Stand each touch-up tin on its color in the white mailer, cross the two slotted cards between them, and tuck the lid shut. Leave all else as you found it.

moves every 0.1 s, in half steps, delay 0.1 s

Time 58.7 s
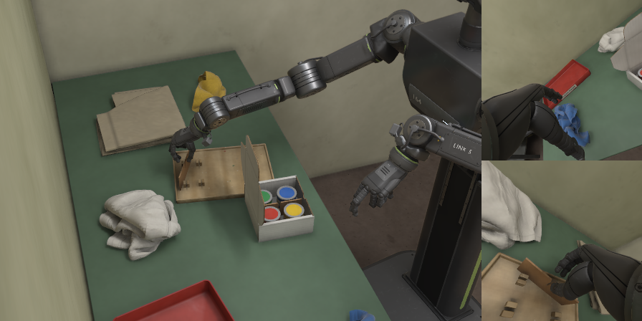C542 R454825610500600500401500515017t513524605i520554606m505555606r491534556l482533550e545774640 L572764505500600500588500547081t513511603i520411604m505410605r491467556l482467550e647708464

R502518501
Rt500505500i500494500m500494500
Rt500505500i500494500m500494500
R502500499t500505500i500494500m500494500
Rt500505500i500495500m500495500
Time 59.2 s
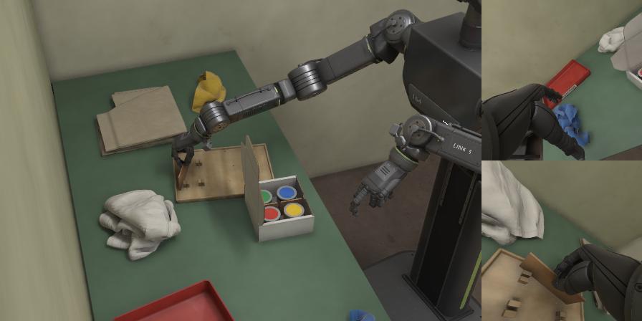C542 R454829610500600500401500515001t513532605i520546606m506546606r491534556l482533550e546775639 L572764505500600500588500547081t513511603i520411604m505410605r491467556l482467550e647708464

Rt500504499i499497499m500498499
Rt501509496i499496497m499497497r500500498l500500499
Rt502514494i498496497m499495496l501500498
Ri499495497r500500497
Rt501512496l501500498
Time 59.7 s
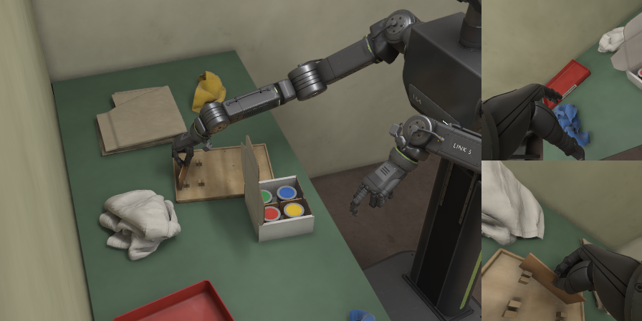C542 R454829610500600500401500515000t513534604i520545605m505544605r491534554l482533549e546774638 L572764505500600500588500547081t513511603i520411604m505410605r491467556l482467550e647708464

Rt501511496r500500498l500500498
Ri498493498r500500498l500500498
hold
Rr500500498l500500498
R502494501 L501500504t500497501i500505501m500503500
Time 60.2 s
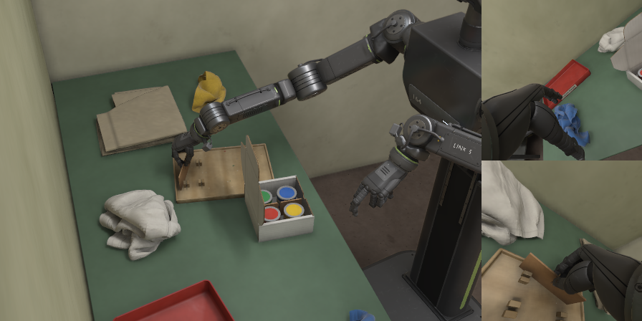C542 R454829610500600500401500515000t513534604i520544606m505545605r492534551l482533546e546775639 L572764505500600500588500547081t513511603i520411604m505410605r491467556l482467550e647708464

R504478501496500499500r500500498l500501498 L493506514509500502500t500492501i500511501m500508500
R505460505491502498500 L485514529520498505500t500488501i500514501m500512500
R511442511478502496500 L475524546533498506500t500488500i500512500m500512500
R522428519467500492500r500501499l500501499e510492561 L469532560541498508500t500489500i500511500m500512500
R534422528458500491500e520494582 L463536570548498508500t500488500i500511500m500512500
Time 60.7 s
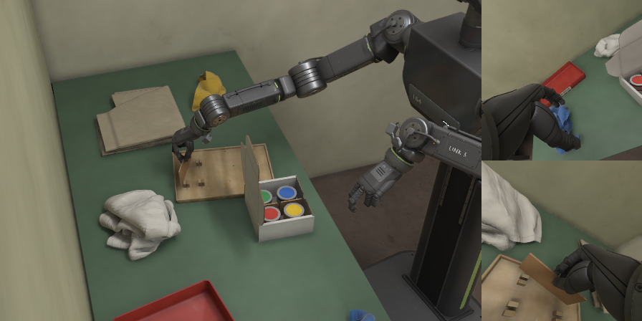C542 R455823610501600493401502516000t513533604i520544606m505544605r492534549l482534544e546774641 L569766510498599511588496547059t513497605i520427606m505424605r491467556l482467550e645710464

R549418535454500492500e531498591 L462538574550498509500t500486500i500511500m500512500
R562422537452500490500 L460540575551496511500t500488500i500512500m500512500
R571424539452498490500r500501499l500500499 L460540575551496511500t500490500i500506500m500512500
R578430537452498490500 L460542573551496511500t500495500i500506500m500505500
R583434531452498490500 L460542573553498511500t500497500m500504500
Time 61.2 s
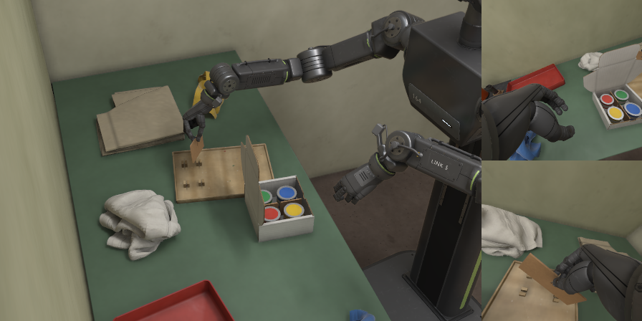C542 R465808616507593463402513514000t513533604i520544606m505544605r492535547l481535543e552774659 L560774526492590543588486546025t513480605i520443606m505443605r491467556l482467550e638717464

R588440526452498490500 L460542573553498511500t500500499i500502500m500501500e461564508
R590448519452498490500e543508551 L460542573553498511500t500495499i500503499m500504499r500500499l501500499e459568511
R592456510452498490500e572518553 L460542573551496511500t500498500i500500499m500501500l501500500e460576515
R592464502452498490500 L460542575551496511500t500498500i500501500m500501500
R594472493450498491500 L460544575552496509500t500494499i500503500m500503499r500499499l500500499
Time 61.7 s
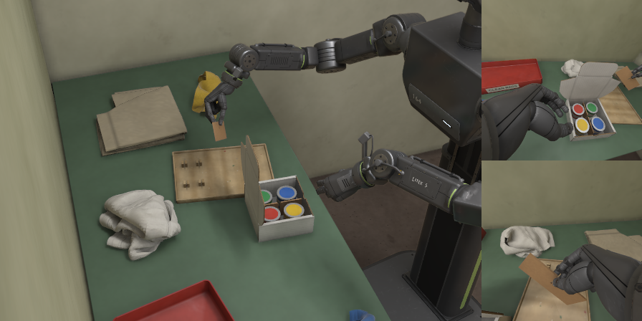C542 R482797620513576436403522507000t513533604i520544606m505544605r492535547l481535543e565777674 L551782541485569571588477541018t513476604i520446605m505446605r491467555l482467550e630729465

R591480486450498491500 L460544575553498511500t500500501i500499500m500499500r500500501l501500500
R591488476452498490500 L460546575553496511500t500501500m500499500r500500501l500500501
R589494468452498490500 L461546577551496511500l500500501
R589500460451498488500 L461546577550496509500t500501500
R589506453451496488500 L461546577550496509500
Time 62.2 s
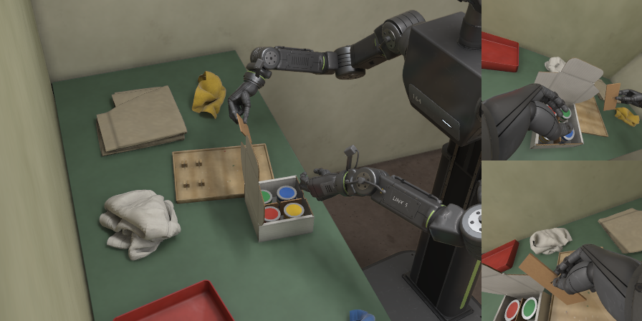C542 R500793615517550415404529498000t513533604i520544606m505544605r492535547l481535543e582784678 L542790557480540590589470533018t513476604i520445605m505446605r491466556l482467551e624750471

R589512447452496490500 L461546577553496511500
R591518438452498490500 L462544574551496511500
R591524432452498490500i498493497m500496498r500501500 L467538563544496509500
R590526428452498492500 L474530550535496507500
R578526436459498492500 L484520531
